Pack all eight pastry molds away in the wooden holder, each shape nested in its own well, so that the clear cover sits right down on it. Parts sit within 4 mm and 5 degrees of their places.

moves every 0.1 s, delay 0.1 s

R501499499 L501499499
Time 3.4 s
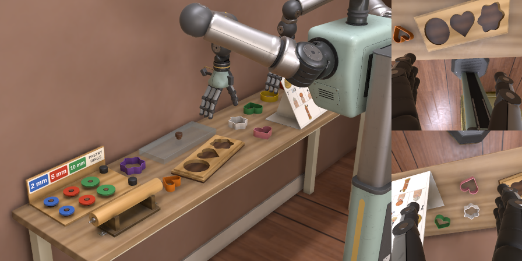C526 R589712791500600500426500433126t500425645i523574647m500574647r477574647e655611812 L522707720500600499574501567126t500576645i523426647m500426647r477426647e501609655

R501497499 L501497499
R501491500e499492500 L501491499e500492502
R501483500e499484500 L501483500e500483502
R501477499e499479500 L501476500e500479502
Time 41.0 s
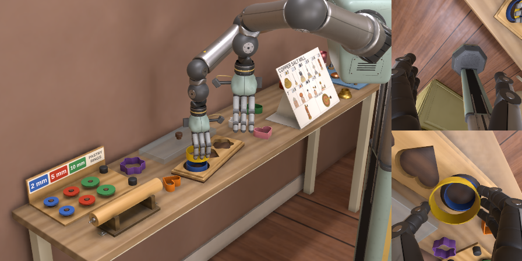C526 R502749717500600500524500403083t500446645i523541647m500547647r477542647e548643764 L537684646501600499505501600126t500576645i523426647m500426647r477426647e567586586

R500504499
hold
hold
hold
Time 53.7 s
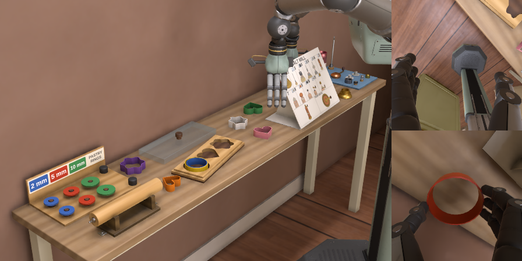C526 R618749923500600501508501400092t500443645i523548647m500552646r477547647e663625892 L567684693501600499505501600126t500576645i523426647m500426647r477426647e598586632

R496499486500499500500
R499499492
R501498496499500500500
hold
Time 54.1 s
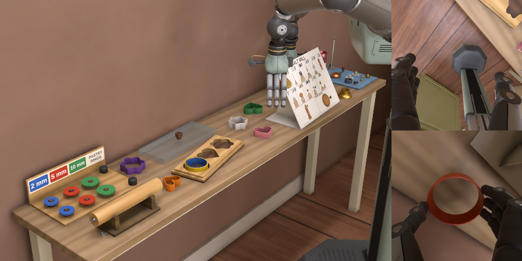C526 R616749917500600500509500400092t500443645i523548647m500552646r477547647e664624892 L567684694501600499505501600126t500576645i523426647m500426647r477426647e598586632

hold
R500499499
B501501500
B505506499
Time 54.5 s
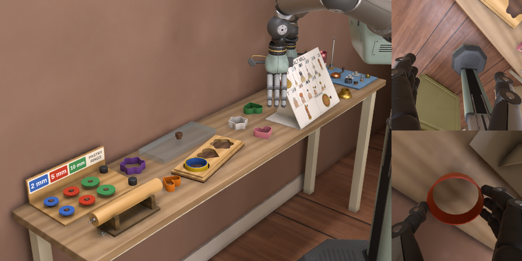C526 R616749918500600500509500400092t500443645i523548647m500552646r477547647e664624892 L567684694501600499505501600126t500576645i523426647m500426647r477426647e598586632

B510512497
B515519495
B520526494
B526532494
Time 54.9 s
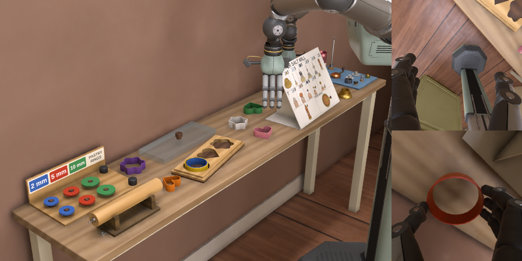C526 R613749913500600500508500400092t500443645i523548647m500552646r477547647e661624887 L562684689500600499506501600126t500576645i523426647m500426647r477426647e593586628

B530536493
R501499499 B534541491
B537546490
B539548489
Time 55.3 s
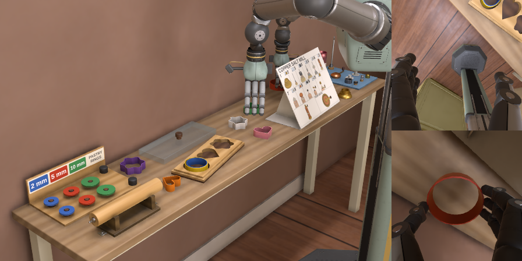C526 R603749898500600500505500400092t500443645i523548647m500552646r477547647e651624873 L546684676500600499508501600126t500576645i523426647m500426647r477426647e576586615

B542552489
B543553489
B544555488
B544554488
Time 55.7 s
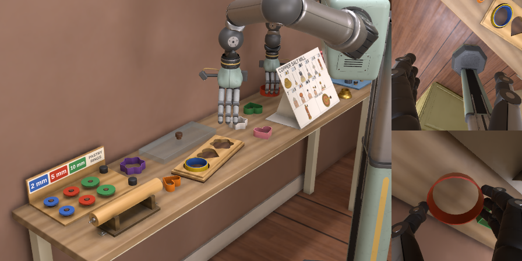C526 R588749879500600500502500400092t500443645i523548647m500552646r477547647e636624853 L524684659500600499512501599126t500576645i523426647m500426647r477426647e553586598

B544553489
B542552489
B542551489
B539548489
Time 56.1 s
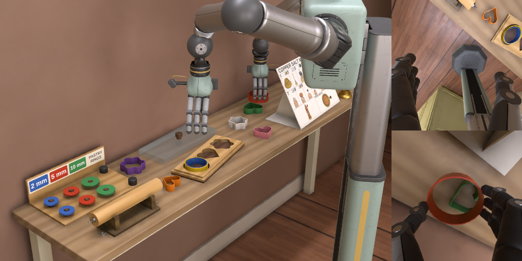C526 R573749860500600500499500400092t500443645i523548647m500552646r477547647e619624832 L501684642501600499515501599126t500576645i523426647m500426647r477426647e528586580

B536544490
B532540491
B528535493
B524529494
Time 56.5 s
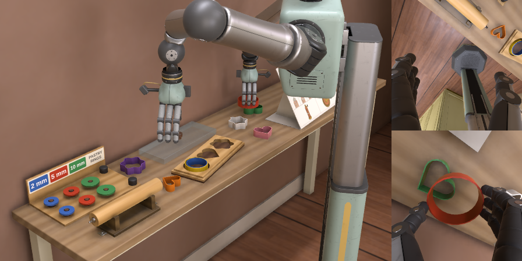C526 R560748844500600500496500400092t500443645i523548647m500552646r477547647e605624815 L481684629501600499518501598126t500576645i523426647m500426647r477426647e506586566

B519523495
B513517496
B508511498
hold
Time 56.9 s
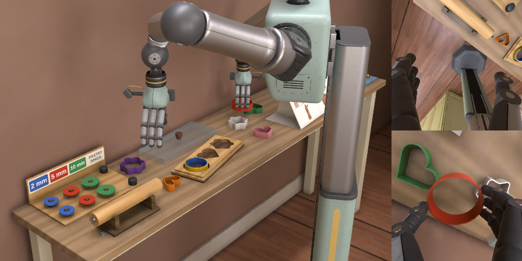C526 R553749837500600500494500400092t500443645i523548647m500552646r477547647e597624806 L472684623501600499519501598126t500576645i523426647m500426647r477426647e494586558

hold
hold
hold
hold
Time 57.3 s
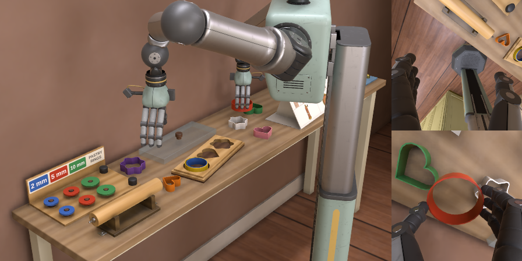C526 R553749837500600500494500400092t500443645i523548647m500552646r477547647e596624805 L472684623500600499519501598126t500576645i523426647m500426647r477426647e493586558

hold
hold
hold
hold
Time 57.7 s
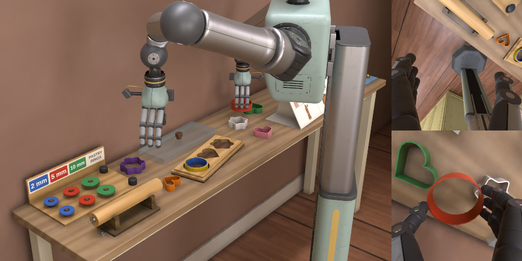C526 R552749837500600500494500400092t500443645i523548647m500552646r477547647e596624805 L471684622501600499519501598126t500576645i523426647m500426647r477426647e493586558

hold
R499499494
R495498486500498500500
R491498476500494500500
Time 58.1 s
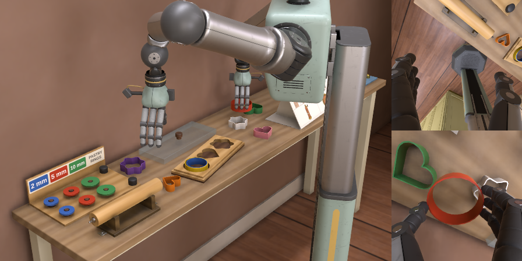C526 R552749835500600500495500400092t500443645i523548647m500552646r477547647e596624805 L472684623500600499519501598126t500576645i523426647m500426647r477426647e493586558

R488498468500490500500
R486498462500486500500
R485499460500482500500
R485499460500481500500
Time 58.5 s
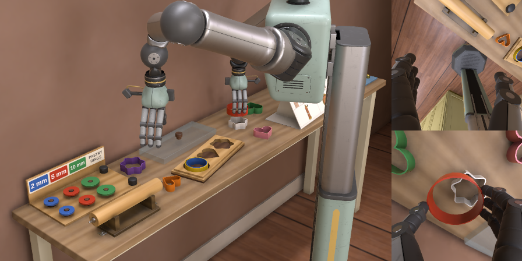C526 R546749821500600500512500401092t500443645i523548647m500552646r477547647e596623805 L472684623500600499519501598126t500576645i523426647m500426647r477426647e493586558

R484498460500481501500
R484498460500481501500
R485499460500481500500
R485499460500481500500
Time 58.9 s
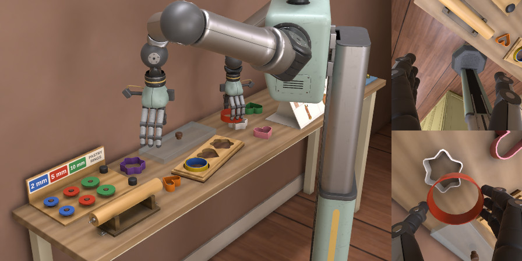C526 R539748805500600500540500408092t500443645i523548647m500552646r477547647e594624805 L472684623500600499519501598126t500576645i523426647m500426647r477426647e493586558

R484499459500481500500
R486499460500481500500
R485499459500481500500
R485498460500482500500
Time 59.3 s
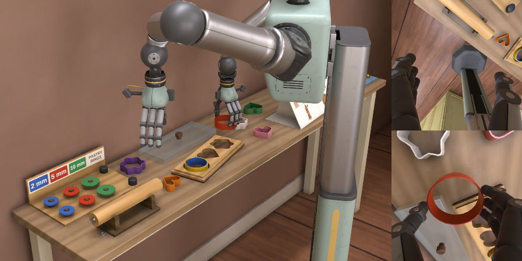C526 R531749785500600500567499426092t500443645i523548647m500552646r477547647e584629805 L472684623500600499519501598126t500576645i523426647m500426647r477426647e493586558

R484498460500481500500e471508499
R484499459500481500500
R484499459500481501500
R485499459500481500500
